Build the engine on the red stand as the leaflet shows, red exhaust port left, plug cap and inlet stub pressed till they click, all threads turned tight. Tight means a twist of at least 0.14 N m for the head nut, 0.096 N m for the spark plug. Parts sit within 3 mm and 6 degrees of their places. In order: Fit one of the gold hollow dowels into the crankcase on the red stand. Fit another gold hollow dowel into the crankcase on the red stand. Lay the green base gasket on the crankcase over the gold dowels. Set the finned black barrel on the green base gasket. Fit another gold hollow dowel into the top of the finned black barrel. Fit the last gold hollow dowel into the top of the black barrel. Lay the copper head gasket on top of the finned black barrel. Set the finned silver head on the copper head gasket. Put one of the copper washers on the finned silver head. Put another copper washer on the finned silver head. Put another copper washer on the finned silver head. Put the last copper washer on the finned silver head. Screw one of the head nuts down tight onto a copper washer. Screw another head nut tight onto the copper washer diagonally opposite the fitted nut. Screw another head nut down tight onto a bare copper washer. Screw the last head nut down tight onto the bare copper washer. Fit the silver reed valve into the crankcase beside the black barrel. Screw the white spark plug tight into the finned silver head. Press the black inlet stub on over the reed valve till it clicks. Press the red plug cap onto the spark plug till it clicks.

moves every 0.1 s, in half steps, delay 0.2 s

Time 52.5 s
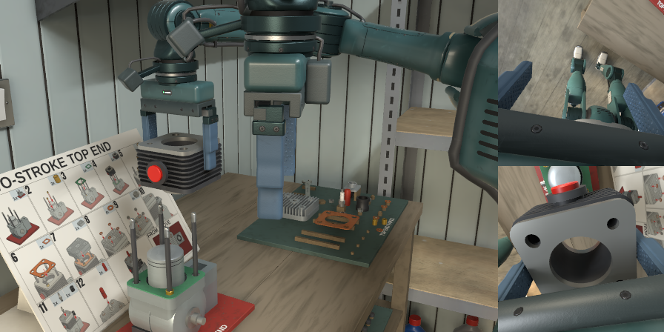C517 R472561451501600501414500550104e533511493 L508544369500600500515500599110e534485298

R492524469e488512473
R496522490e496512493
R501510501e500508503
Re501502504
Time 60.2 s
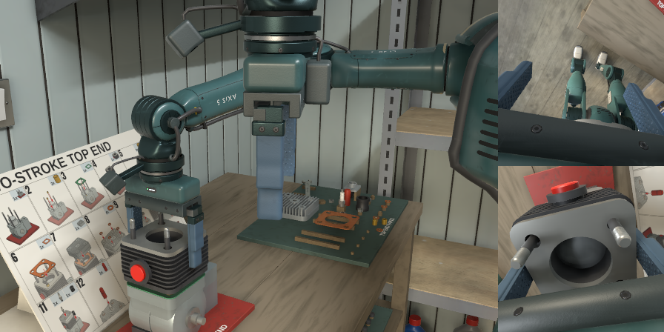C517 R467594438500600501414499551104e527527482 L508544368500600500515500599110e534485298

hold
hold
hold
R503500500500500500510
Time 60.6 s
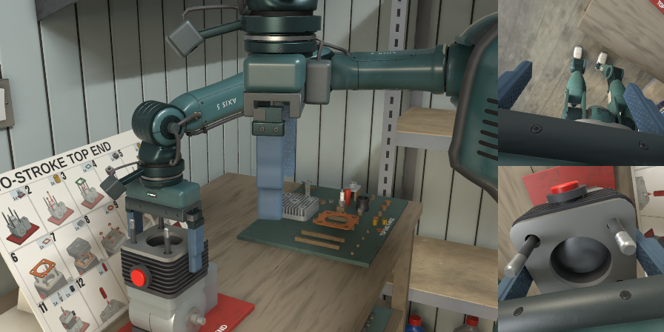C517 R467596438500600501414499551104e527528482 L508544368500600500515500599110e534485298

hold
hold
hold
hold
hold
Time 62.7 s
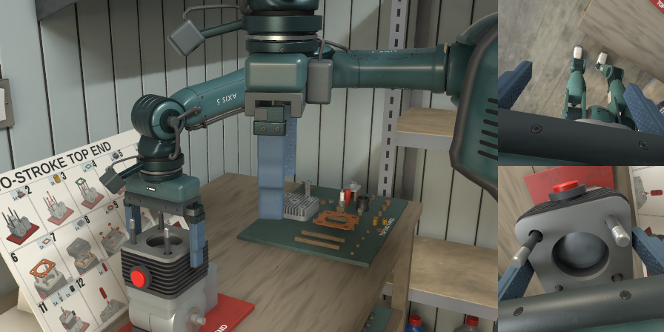C517 R467593438500600501414499551110e527527482 L508544368500600500515500599110e534485298

R500430503
R504432504
R508436512
R520454530500506500494
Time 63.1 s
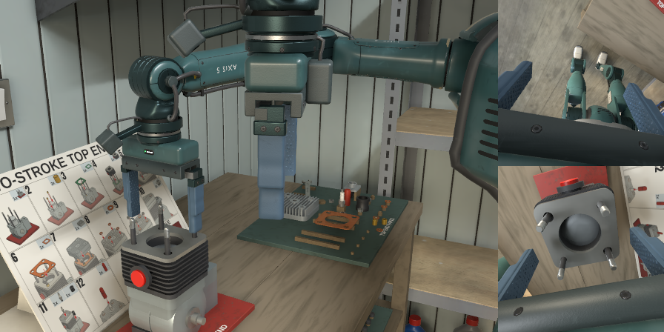C517 R467580438500600501414499551110e527520483 L508544368500600500515500599110e534485298

R537482556500514500500
R552506580500522500488
R561520596501528499500
R567524602501530499492e568502595
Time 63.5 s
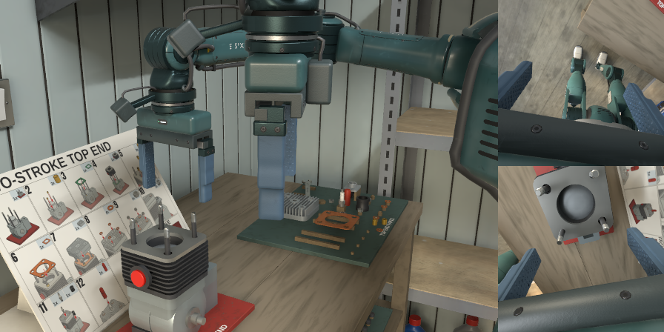C517 R473571447499600501418499557100e531516491 L508544368500600500515500599110e534485298

R570526605501530499500e574506589
R568526606499530499493e583508584
R568526606499530499500
R570526605500532500493
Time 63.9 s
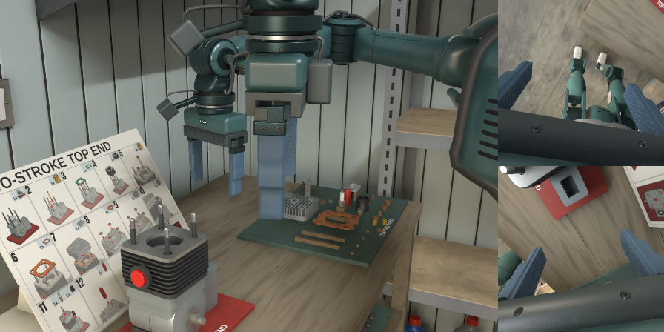C517 R486575466500600502430498571089e545516511 L508544368500600500515500599110e534485298

R570526605501532499500
R570528605500530497493
R571528604500530497500
R575528599500530500493
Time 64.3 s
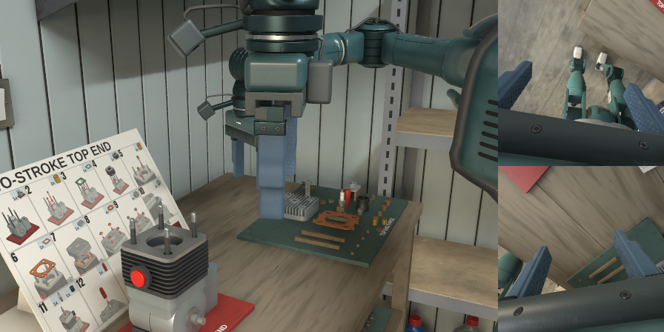C517 R501581488500600501448499586075e565520526 L508544368500600500515500599110e534486298

R581530594500530500500
R587532588501530499493
R591534584501530499500
R596534577500530500493
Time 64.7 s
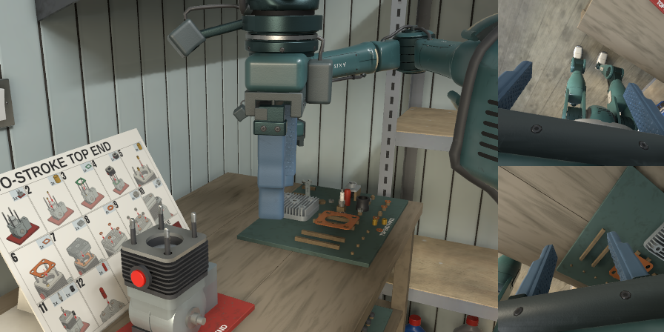C517 R517587510500600501468500595061e587524534 L508544368500600500515500599110e534486298

R600534570500532500500
R605536563501532499493
R608538558501530499500e604508476
R609538554500530500493e604510467
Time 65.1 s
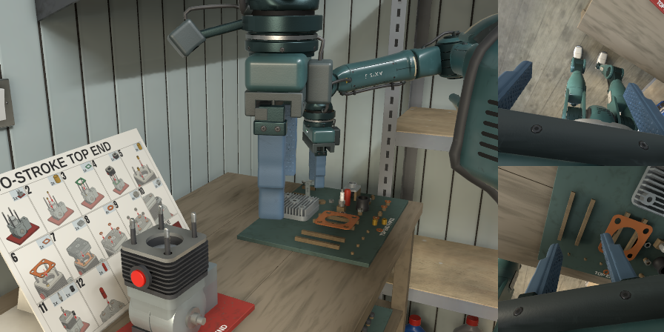C517 R540596528501600501494499600043e611527534 L508544368500600500515500599110e534486298

R611538549500530500500e597508463
R611538547500530500493e586500460
R608538546501530499500e575498459
R591540540500524500500e556498466
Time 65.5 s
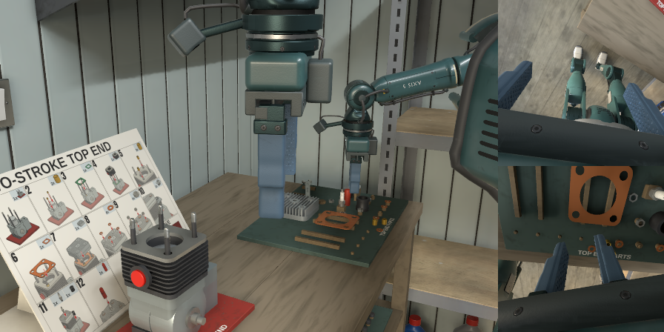C517 R564604539501600500516499599028e632528528 L508544369500600500515500599110e534485298

R570546530500518500500e532502478
R542546518500510500500e513506490
R517540509
R504528502501502499497
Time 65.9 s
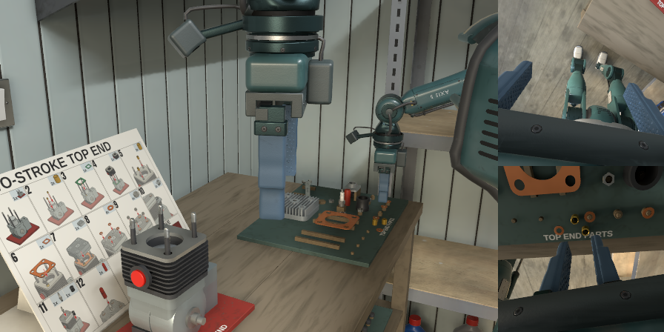C517 R582613546501600500532500595025e645528521 L508544368500600500515500599110e534485298

R500514500
R500504500500500500500
hold
hold
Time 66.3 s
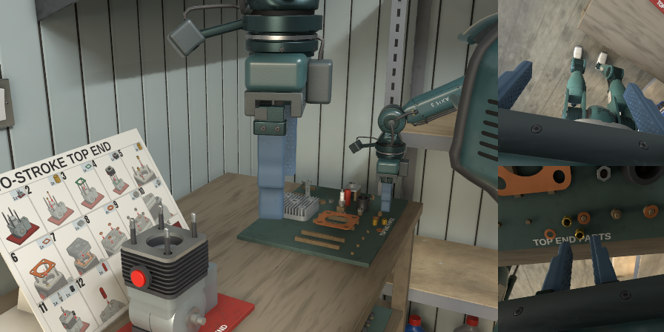C517 R583618547502600501533499594022e644529521 L508544368500600500515500599110e534486298

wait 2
R499514499
R499528499
R499532499
R499530499
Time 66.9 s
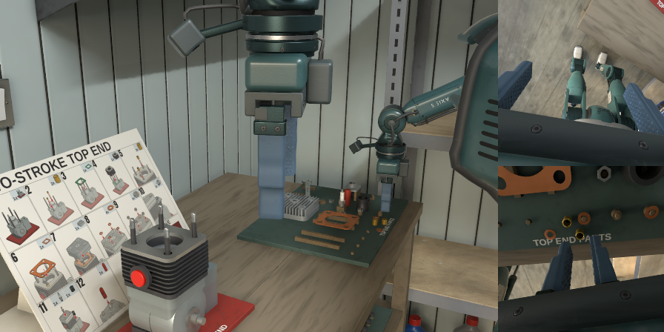C517 R583618547501600500533499594022e644529522 L508544368500600500515500599110e534486298

R499526499
R500520500
R500510500
hold
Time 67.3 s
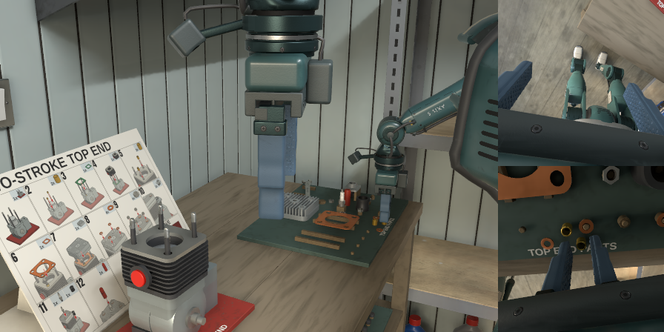C517 R583626547502600500533499594022e640529524 L508544368500600500515500599110e534486298

hold
R501500499500500500495
hold
R500500500500500500495
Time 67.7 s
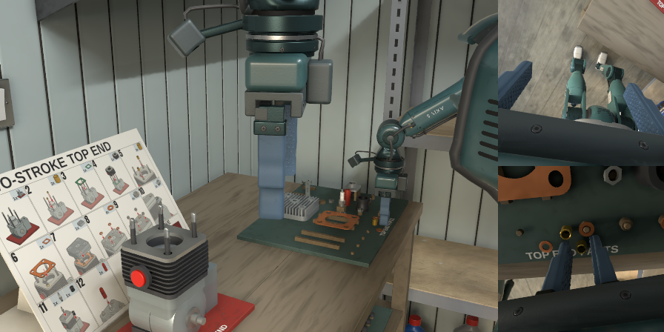C517 R583627547501600500533499594022e640529524 L508544368500600500515500599110e534486298

hold
R500500500500500500496
hold
R500500500500500500497
